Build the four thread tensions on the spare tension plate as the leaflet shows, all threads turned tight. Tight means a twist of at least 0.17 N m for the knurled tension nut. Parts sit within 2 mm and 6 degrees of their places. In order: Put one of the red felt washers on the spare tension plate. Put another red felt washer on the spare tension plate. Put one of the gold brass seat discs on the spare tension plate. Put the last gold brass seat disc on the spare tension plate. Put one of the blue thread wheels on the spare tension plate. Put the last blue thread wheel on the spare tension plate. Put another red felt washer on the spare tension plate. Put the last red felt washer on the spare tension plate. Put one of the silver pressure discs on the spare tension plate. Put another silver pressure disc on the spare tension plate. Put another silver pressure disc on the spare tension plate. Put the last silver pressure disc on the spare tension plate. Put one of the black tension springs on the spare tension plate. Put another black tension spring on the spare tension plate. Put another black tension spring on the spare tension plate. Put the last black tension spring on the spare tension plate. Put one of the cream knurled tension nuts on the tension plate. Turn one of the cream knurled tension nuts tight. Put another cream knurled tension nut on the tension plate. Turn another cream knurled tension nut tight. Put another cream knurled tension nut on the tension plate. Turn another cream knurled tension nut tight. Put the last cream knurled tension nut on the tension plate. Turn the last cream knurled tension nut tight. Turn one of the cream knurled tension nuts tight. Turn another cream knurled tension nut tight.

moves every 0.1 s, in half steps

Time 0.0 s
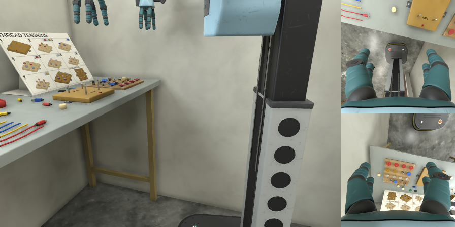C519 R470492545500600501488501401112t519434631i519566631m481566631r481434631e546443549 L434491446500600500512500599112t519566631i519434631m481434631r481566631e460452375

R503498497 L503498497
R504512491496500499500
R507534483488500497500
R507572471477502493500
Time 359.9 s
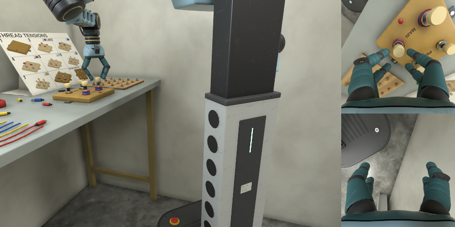C519 R586641507492598520501480598112t519434631i519566631m481566631r481434631e594512486 L416543499501600500416501446033t519525631i519475631m481476631r481524631e423479423

L488500480499354502500
L493498480500356500500
L496498477500356500500
L501498477500354500500
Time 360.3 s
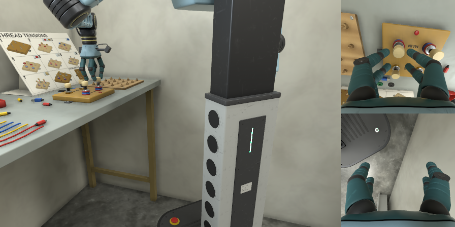C519 R586641507492598520501480598112t519434631i519566631m481566631r481434631e594512486 L414543495501600500488500401033t519525631i519475631m481476631r481524631e428484420

L508500475499354502500e545544485
L513500477499354502500
L516500481499354502500
L519500484500354500500
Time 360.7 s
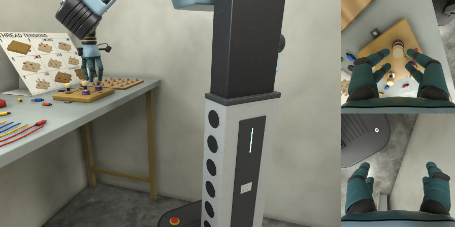C519 R586641507492598520501480598112t519434631i519566631m481566631r481434631e594512486 L415543491500600500570500428033t519525631i519475631m481476631r481525631e436492418

L521500489500354500500
L524500492498356499500
L526498500498356499500
L526498504497354501500
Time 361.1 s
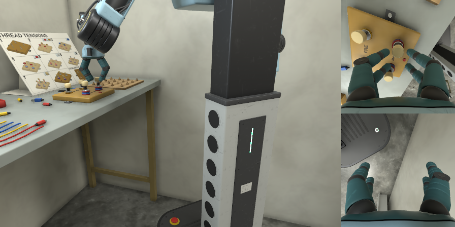C519 R586641507492598520501480598112t519434631i519566631m481566631r481434631e594512486 L419543490501600500600499509033t519525631i519475631m481476631r481525631e448501420

L524500510499354502500
L520500514499354502500
L519500518499356502500
L513498520500356500500e569528570
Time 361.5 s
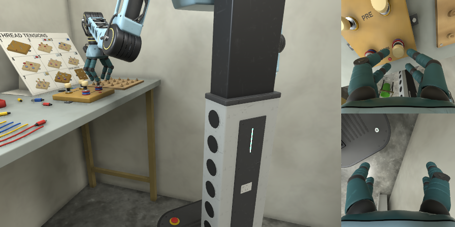C519 R586641507492598520501480598112t519434631i519566631m481566631r481434631e594512486 L422543492500600500555499583033t519525631i519475631m481476631r481525631e462509430

L508498523500356500500e565520575
L503498525499354502500
L498498523497362501500e575506603
L498500516497404501500e561500584
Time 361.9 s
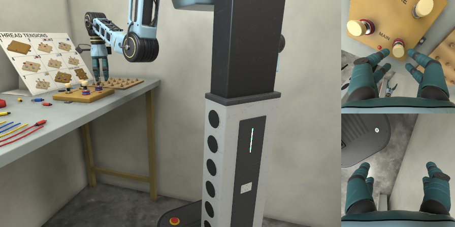C519 R586641507492598520501480598112t519434631i519566631m481566631r481434631e594512486 L423543496500600501471500596033t519525631i519475631m481476631r481525631e474512444

hold
L501498503499486502500
L498498499
hold
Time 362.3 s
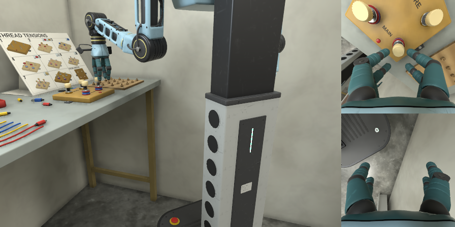C519 R586641507492598520501480598112t519434631i519566631m481566631r481434631e594512486 L423543497501600500451500587033t519525631i519475631m481476631r481525631e478512450

Lt500495500i500506500m500505500r500494500
L500500500499502502500t500498500i500502500m500502500r500498500
L503500499500504500500t500496499i500508498m500507498r500492498e508498507
L503500499500506500500t500496500i500505500m500504500r500495500e513498511
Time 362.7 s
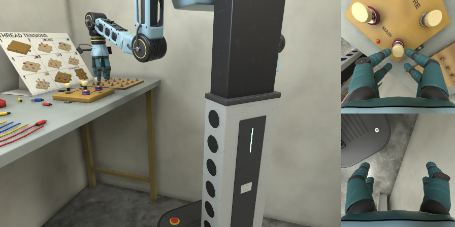C519 R586641507492598520501480598112t519434631i519566631m481566631r481434631e594512486 L423543497500600500452500588026t519522631i519479631m481479631r481521631e478512450

L501498498500506500500e512498513
L501498498500510500500t500499501i500498501m500502501r500497501e507500505
L501498496500520500500t500502500m500503500r500497500
L504500489500560500500t500497499i500505499m500503499r500497499
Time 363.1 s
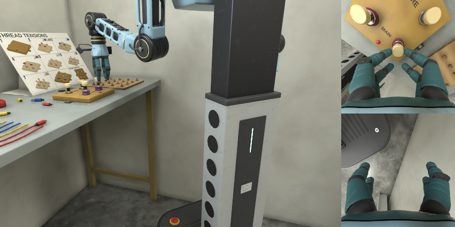C519 R586641507492598520501480598112t519434631i519566631m481566631r481434631e594512486 L423543497500600500458500591024t519520631i519480631m481483631r481516631e480511452

L503500482500602500500t500492498i500513496m500509497r500491497e461506435
L501500477500632500500t500488496i500519493m500514494r500486494e440502412
L497500475500642500500e429494407
L492500476501644498500t500490497i500519493m500508497r500491496e426486415
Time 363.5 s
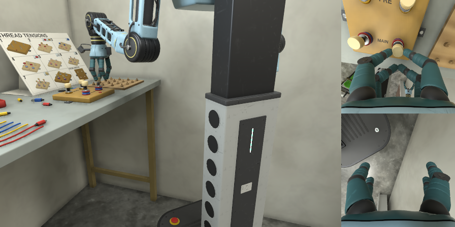C519 R586641507492598520501480598112t519434631i519566631m481566631r481434631e593512486 L423543493499600499526501597019t519517630i519482631m481493627r481506627e471512439

L487500480501646498500
L483498483501646498500r500494498
L481500488501646498500
L479500494501644498500
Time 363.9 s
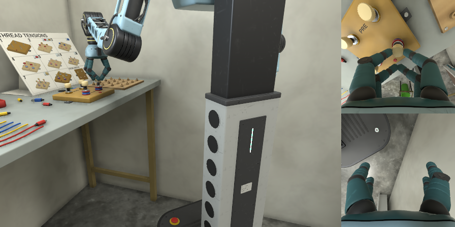C519 R586641507492598520501480598112t519434631i519566631m481566631r481434631e594512486 L420543490499600499591501542019t519517631i519482631m481493627r481505628e458508427

L477500499501646498500
L477500504501646498500
L479500509501646498500
L481498514501644498500
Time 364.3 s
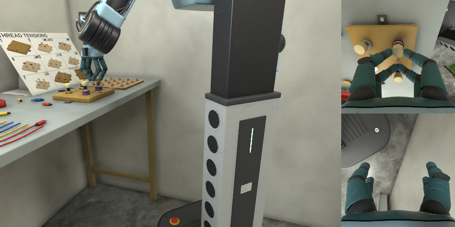C519 R586641507492598520501480598112t519434631i519566631m481566631r481434631e594512486 L416544490500600500590500456019t519517631i519482631m481493627r481505628e445499420

L486498518501644498500
L489498522500644500500
L495500524500644500500
L501500524500644500500
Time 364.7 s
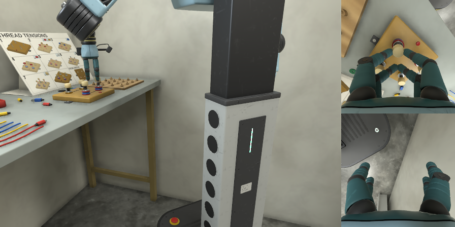C519 R586641507492598520501480598112t519434631i519566631m481566631r481434631e594512486 L413544493500600499523500403019t519517631i519483631m481493627r481505628e433490420

L506500524501644498500
L513498522501644498500
L516498519501644498500
L521500517500644500500
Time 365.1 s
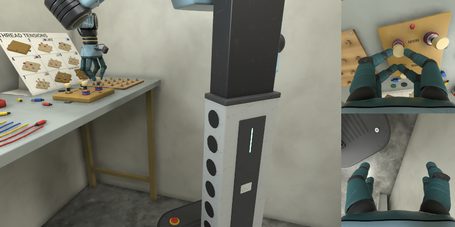C519 R586641507492598520501480598112t519434631i519566631m481566631r481434631e594512486 L414544497500600500440500420019t519518631i519483631m481493627r481505628e426483422

L523500513500644500500
L525500508500644500500
L527498502501644498500
L527500498501644498500e486476497
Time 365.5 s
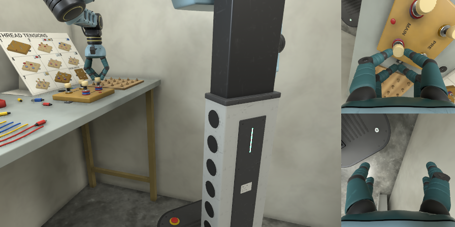C519 R586641507492598520501480598112t519434631i519566631m481566631r481434631e594512486 L418544499500600500400500496019t519518631i519483631m481493627r481505628e422478424

L524498492501644498500e487474495
L523500485500646500500e488472493
L520500482500646500500
L516500481500644500500
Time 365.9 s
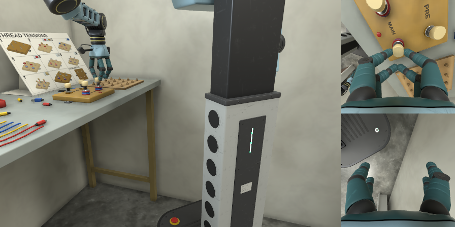C519 R586641507492598520501480598112t519434631i519566631m481566631r481434631e594512486 L422544498500600500433500575019t519518631i519483631m481493627r481505628e420473423

L511498478501636498500
L506498485500596500500
hold
L501500498
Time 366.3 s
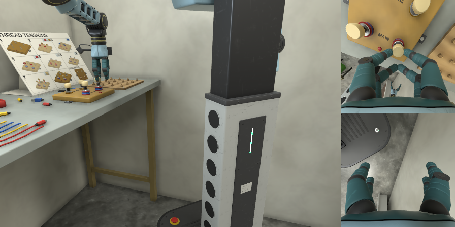C519 R586641507492598520501480598112t519434631i519566631m481566631r481434631e594512486 L423544495500600500490500600019t519518631i519483631m481493627r481505628e418468422

hold
hold
L500500500500496500500t500491497i500513495m500504498r500496498
L501500503500486500500t500497499i500504499m500501499r500499499
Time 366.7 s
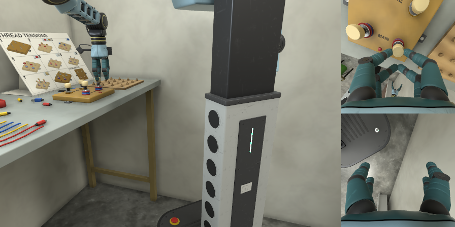C519 R586641507492598520501480598112t519434631i519566631m481566631r481434631e594512486 L423544495500600500490500599019t519518631i519482631m481493628r481506628e418468422

L499500508500446500500t500501500i500499500m500499500r500501500
L496500516500404500500t500503500i500497500m500497500r500503500
L491500518500372500500t500505500i500496500m500495501r500505501
L489498517500362500500t500508500i500493499m500488502r500514502
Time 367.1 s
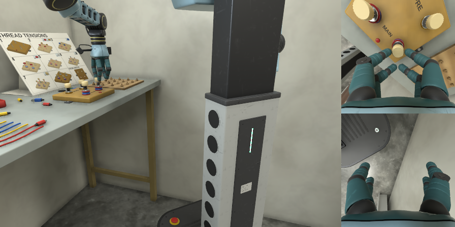C519 R586641507492598520501480598112t519434631i519566631m481566631r481434631e594512486 L422544498500600500437500578027t519522631i519478631m481489628r481509628e419471423

L486498514500360500500t500504500i500495500m500488503r500514503e517536507
L483498510502360501500i500498500m500489502r500512502e518534503
L481500505500360500500e517532500
L478500500500360500500m500496501e518528498
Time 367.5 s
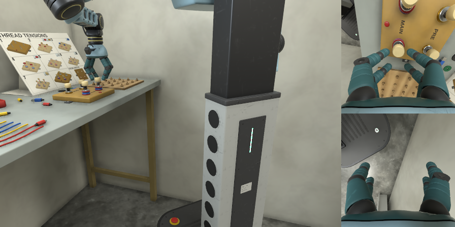C519 R586641507492598520501480598112t519434631i519566631m481566631r481434631e593512486 L418544499501600500400501504034t519525631i519475631m481477630r481523631e422477424

L479500494500358500500r500502501e517526496
L482498491499358502500e520526493
L484498485499360502500r500501500e521526489
L488498482499360502500e524528488
